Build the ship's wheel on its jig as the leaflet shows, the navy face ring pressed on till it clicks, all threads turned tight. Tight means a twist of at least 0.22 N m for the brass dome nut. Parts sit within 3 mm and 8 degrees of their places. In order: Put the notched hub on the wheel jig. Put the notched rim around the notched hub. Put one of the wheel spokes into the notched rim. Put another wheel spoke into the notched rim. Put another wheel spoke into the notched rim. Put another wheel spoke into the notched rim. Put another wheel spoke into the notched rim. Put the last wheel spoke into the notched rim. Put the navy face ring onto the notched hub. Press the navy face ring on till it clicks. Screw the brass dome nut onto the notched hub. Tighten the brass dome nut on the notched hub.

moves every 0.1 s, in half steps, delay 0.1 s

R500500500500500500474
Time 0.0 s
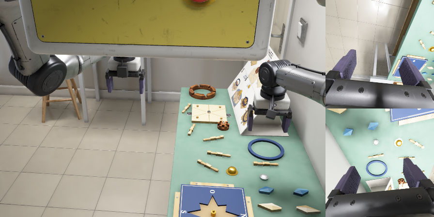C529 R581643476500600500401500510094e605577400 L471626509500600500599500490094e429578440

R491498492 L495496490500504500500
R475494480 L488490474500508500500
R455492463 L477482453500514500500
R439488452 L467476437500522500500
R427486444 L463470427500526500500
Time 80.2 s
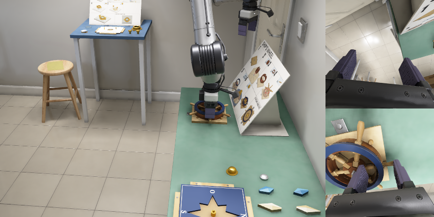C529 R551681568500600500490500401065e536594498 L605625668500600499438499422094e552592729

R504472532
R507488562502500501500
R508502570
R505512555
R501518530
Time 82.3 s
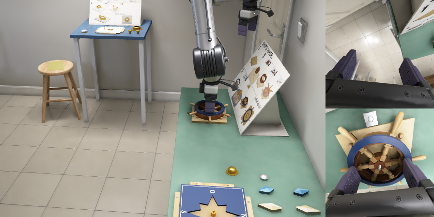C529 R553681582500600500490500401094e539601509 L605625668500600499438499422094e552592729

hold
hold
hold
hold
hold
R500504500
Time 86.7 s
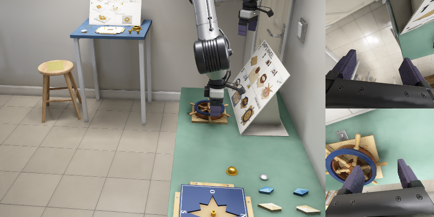C529 R556675556500600500490500401072e538586489 L605625668500600499438499422094e552592729

R513502403
R515502401
R515502401
R513502400
R512502401
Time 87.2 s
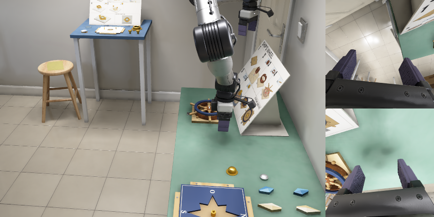C529 R560676529500600500490500401072e536571477 L605625668500600499438499422094e552592729

R515502401
R515502401
R515502401
R513504403
R514508406
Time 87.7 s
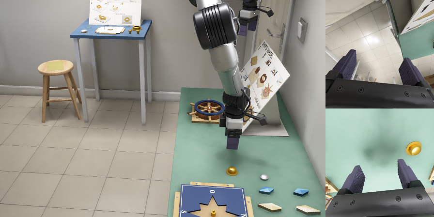C529 R563677502500600500490500401072e536560471 L605625668500600499438499422094e552592729

R513510413
R511510427
R508510446
R505508467
hold
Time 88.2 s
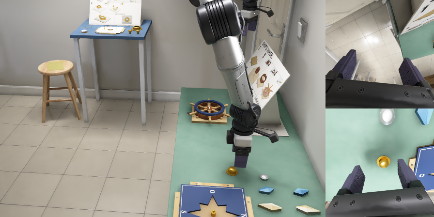C529 R566679484500600501490501401072e537558470 L605625668500600499438499422094e552592729

hold
R500500500
hold
hold
R480522501500500500473
R463544502
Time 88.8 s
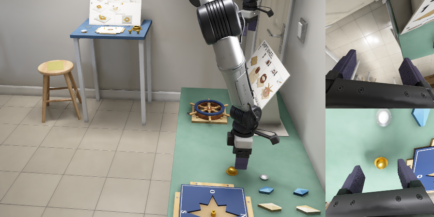C529 R566680484500600500490500401072e537559470 L605625668500600499438499422094e552592729

R469548505
R492538501
R503526497498500499500
R501516498
hold
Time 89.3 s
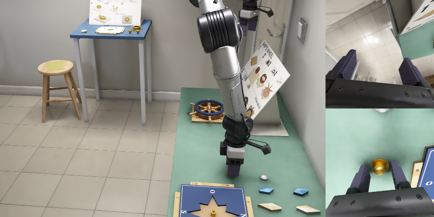C529 R561690484500600500490500400045e538566474 L605625668500600499438499422094e552592729

hold
hold
R500500500500500500460
R499500502500500500460
R500500500500500500460
hold
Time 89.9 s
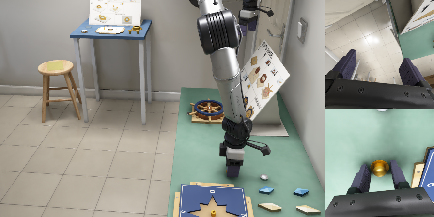C529 R561691484500600500490500400045e538566474 L605625668500600499438499422094e552592729

hold
R500500500500500500461
hold
hold
R500484500
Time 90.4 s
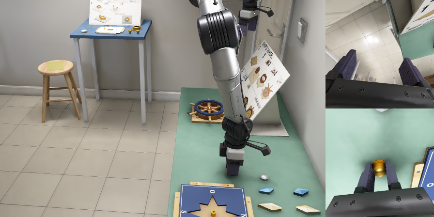C529 R561691484500600500490500400027e538566474 L605625668500600499438499422094e552592729

R500454500
R501436508500498500500
R498436527500494500500
R495454557500486500500
R491474583502476501500
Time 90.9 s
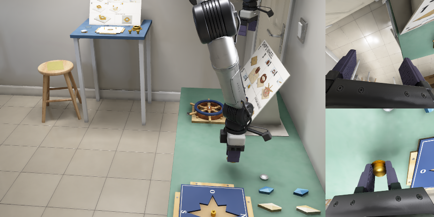C529 R560677490500600499496499400026e534556469 L605625668500600499438499422094e552592729

R490490600502470501500
R491496604500468500500
R493500603500468500500
R491500601500468500500
R490500603500468500500
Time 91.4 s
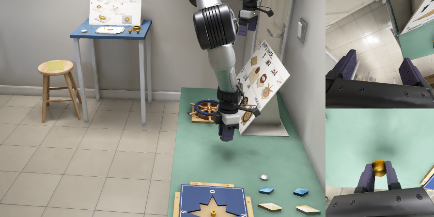C529 R558675518500600500525500403026e536564473 L605625668500600499438499422094e552592729

R490500603502470501500
R491500604502470501500
R493500603500468500500
R491500601500468500500
R491500601500468500500
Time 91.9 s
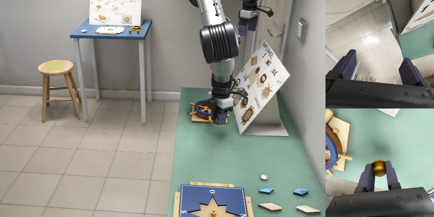C529 R556675546500600500553500415026e542579483 L605625668500600499438499422094e552592729

R490502603500468500500
R491502604500468500500
R491504598500470500500e521552567
R492506591500472500500
R492508576502476501500
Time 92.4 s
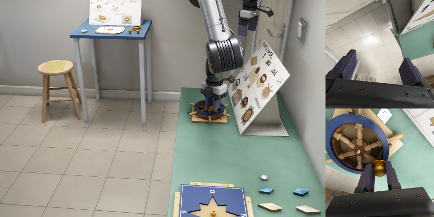C529 R553676574500600500575500434026e549593501 L605625668500600499438499422094e552592729

R495508557502482501500
R498504533500490500500
R499502513
hold
hold
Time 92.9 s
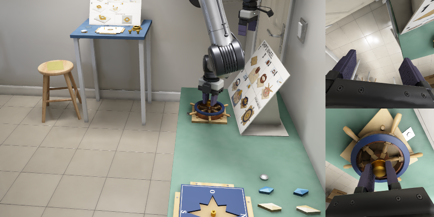C529 R553678582500600500581500441026e552597508 L605625668500600499438499422094e552592729

hold
R498506499
R500512497501500498500
R501514498
R501512498
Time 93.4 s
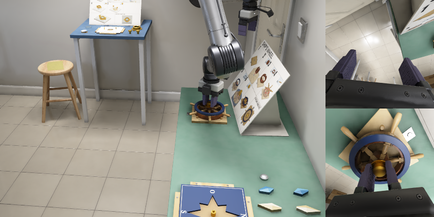C529 R553680582501600500581500441026e551597508 L605625668500600499438499422094e552592729

R500510500
R500508500
R500506500
R501504498500508500500
R500504500500548500500
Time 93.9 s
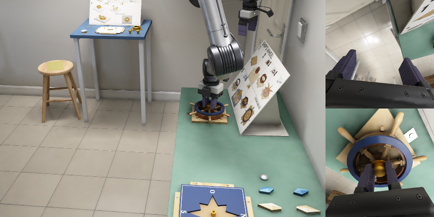C529 R553681582500600501580500440027e551598509 L605625668500600499438499422094e552592729

R500504500500590500500
R500504500500608500500
R500504500500612500500
R500504500500614500500e421516511
R500504500500614500500
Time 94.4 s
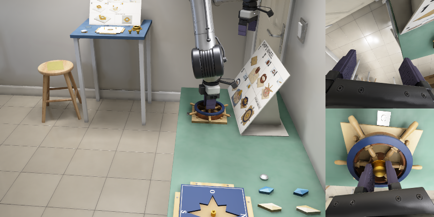C529 R553681582500600500496500400027e533602510 L605625668500600499438499422094e552592729

R500504500500614500500
R500504500500614500500
R500504500500614500500
R500504500500614500500
R500504500500614500500
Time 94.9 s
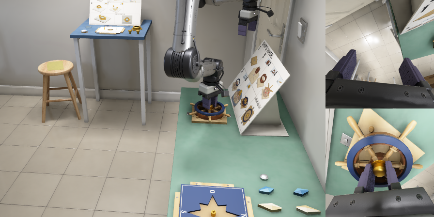C529 R553682582500600500410500456027e514605517 L605625668500600499438499422094e552592729

R500504500500614500500
R500504500500614500500e426504560
R500504500500612500500
R500504500500612500500
R502504501500614500500
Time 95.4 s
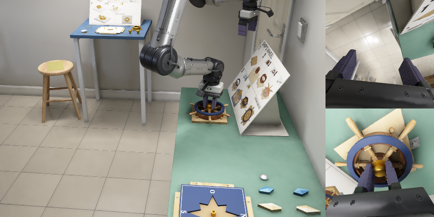C529 R553682582500600500418500557027e495605533 L605625668500600499438499422094e552592729

R502504501500614500500
R502504501500614500500
R502504501500614500500
R503504500500614500500
R503504500500614500500
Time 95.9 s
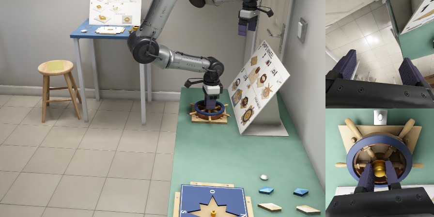C529 R553682582499600500511500599027e482602559 L605625668500600499438499422094e552592729

R501504498500614500500e487478606
R501504498500614500500e495486560
R501504498500614500500e499498513
R501504498500614500500e500502500
R501504498500614500500e500500503
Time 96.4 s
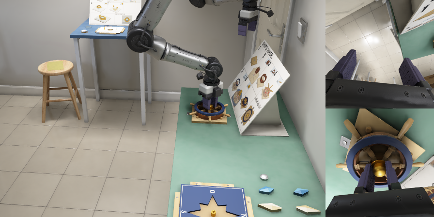C529 R553682582500600501593500538027e480599573 L605625668500600499438499422094e552592729

R501504498500614500500e500498503
R501504498500614500500e501500496
R501504498500612500500e500502494
R501504498500614500500e500502497
R501504498498614499500e502500501
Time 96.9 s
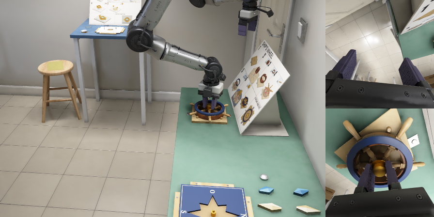C529 R553682582500600501578500437027e480599573 L605625668500600499438499422094e552592729

R501504498500606500500e501500498
R501504498500566500500e502502494
R501504498500524500500
hold
hold
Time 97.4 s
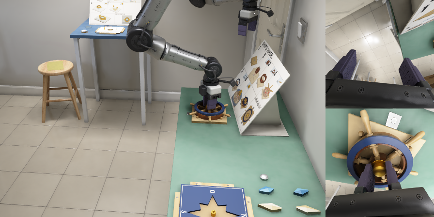C529 R553682582501600500537500407027e480599573 L605625668500600499438499422094e552592729

R501504498500500500510
hold
hold
hold
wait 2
R498500499500474500500e500500497
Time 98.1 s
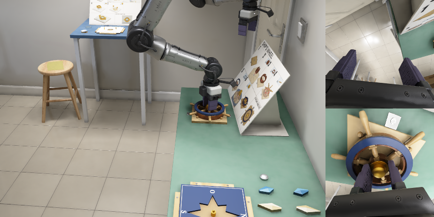C529 R553682582501600500537500407037e480599573 L605625668500600499438499422094e552592729

R500498500500428500500
R500498503500396500500
R501498498500388500500
R500498500500386500500e531520392
R499500502500386500500
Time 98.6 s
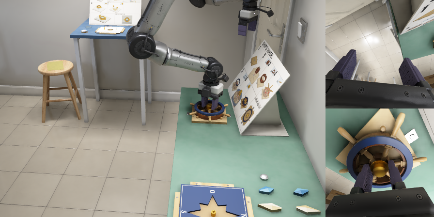C529 R553682582500600500592500461037e484603552 L605625668500600499438499422094e552592729

R498500499500386500500e550514397
R500500500500386500500
R501500498502386501500
R502500501502388501500e570502423
R502500501500388500500
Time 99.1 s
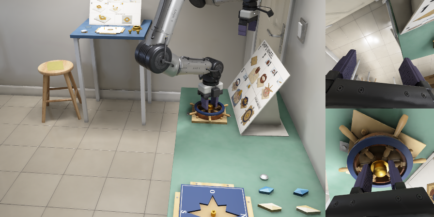C529 R552682582500600500577500564037e499605528 L605625668500600499438499422094e552592729

R501500498500386500500
R500500500502386501500
R500500500502386501500e579494455
R502500501500386500500
R503500500500388500500
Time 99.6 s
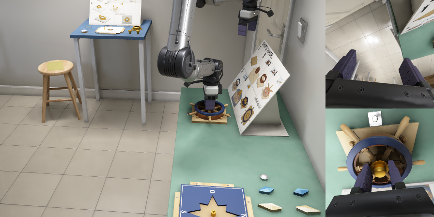C529 R552682582500600500479500598037e519604514 L605625668500600499438499422094e552592729

R500500500500388503500
R500500500500386503500e577490479
R500500500500386500500
R500500500500386500500
R499500502502386501500
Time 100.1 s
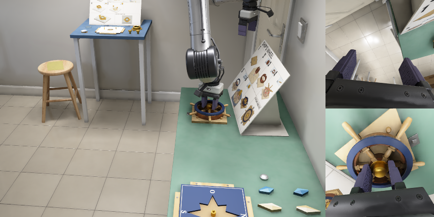C529 R552682582500600500404500527037e539601509 L605625668500600499438499422094e552592729

R502500501502386501500e575482499
R500498500500388500500
R502500501500388500500
R499500502500386500500
R500500500500386500500e578478520
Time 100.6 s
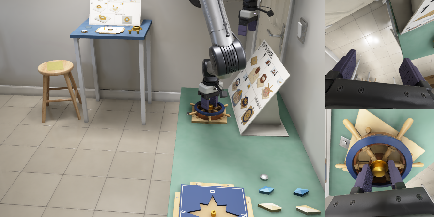C529 R552682582500600500432500427037e558596511 L605625668500600499438499422094e552592729

R500500500500388500500
R503500500500388500500
R500500500499386502500e565478533
R500500500499386502500e538488520
R500500500500388500500e515496508
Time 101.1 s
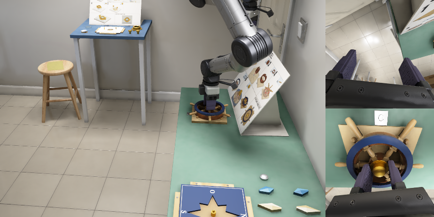C529 R553682582501600500534499406037e576591518 L605625668500600499438500422094e552592729

R498498499500388500500e506498502
R500498500500412500500e502498501
R502500501499458502500
hold
hold
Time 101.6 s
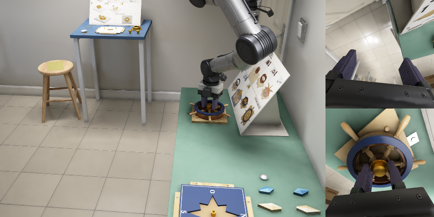C529 R553682582500600499588499452037e577590519 L605625668500600499438499422094e552592729

hold
R500500500500500500463
hold
hold
hold
hold
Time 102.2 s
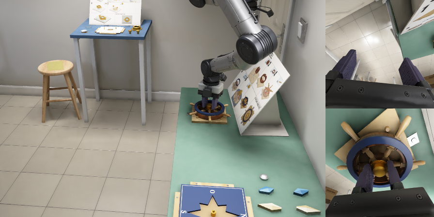C529 R553682582500600499588500452027e577590519 L605625668500600499438499422094e552592729

R500500500
R499500502500526500500
R499502502500572500500
R499502502501604498500
R500502500501614498500
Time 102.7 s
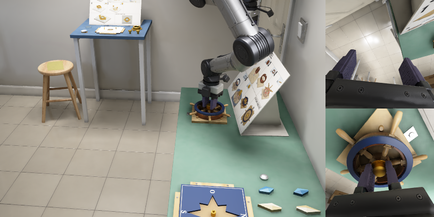C529 R553682582500600499565499424027e568593514 L605625668500600499438499422094e552592729

R500502500500614500500
R500502500500614500500
R500502500501614498500
R500502500500616500500
R500502500500616500500
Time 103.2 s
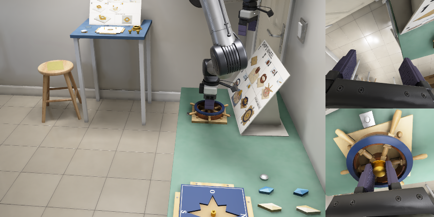C529 R552682582500600500463500407027e548599509 L605625668500600499438499422094e552592729

R500502500500614500500
R500502500500614500500
R500502500498614499500
R500502500498614499500
R500502500500614500500
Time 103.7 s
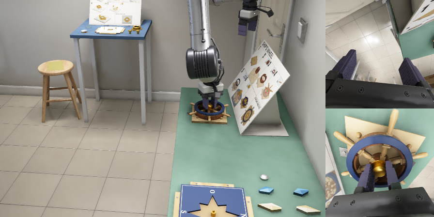C529 R553682582500600500400500491027e527603512 L605625668500600499438499422094e552592729

R500502500500614500500
R500502500500614500500
R500502500500614500500
R500502500500614500500
R500502500499614502500
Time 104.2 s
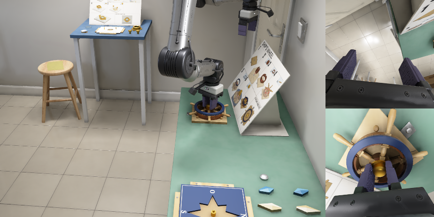C529 R553682582500600501446500584027e507605521 L605625668500600499438499422094e552592729

R500502500499614502500e433502558
R500502500500614500500
R500502500500614500500
R500502500500614500500
R500502500500614500500e447490591
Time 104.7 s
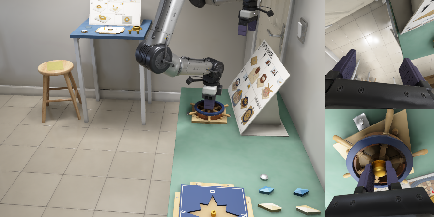C529 R553682582500600500550500587027e489604541 L605625668500600499438499422094e552592729

R500502500500614500500
R500502500500614500500
R500502500500614500500e475482611
R500502500500614500500e487480606
R500502500500614500500e497488567
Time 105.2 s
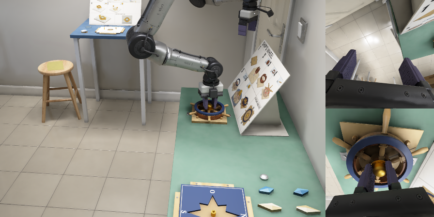C529 R553682582501600500600499496027e480599570 L605625668500600499438499422094e552592729

R500502500500614500500e502496525
R500502500500614500500e502500510
R500502500500614500500e503500505
R500502500500588500500e503500503
R500502500500542500500
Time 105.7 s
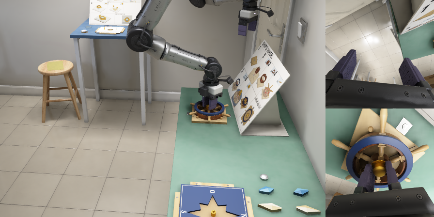C529 R552682582500600500545500411027e480598574 L605625668500600499438499422094e552592729

hold
hold
R500502500500500500510
R500502500500500500509
hold
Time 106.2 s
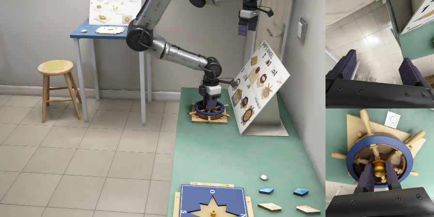C529 R552682582501600500534500406027e480598574 L605625668500600499438499422094e552592729

hold
hold
R505500504500498500500
R505498504500490500500
R502498501500450500500e501508474
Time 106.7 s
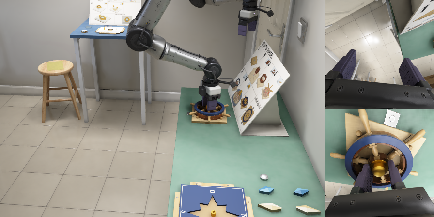C529 R552682582500600500536500407036e480599574 L605625668500600499438499422094e552592729

R500500500500408500500
R501500498502388501500
R501498498502384501500e527520388
R500498500500384500500
R500500500500384500500e546514396
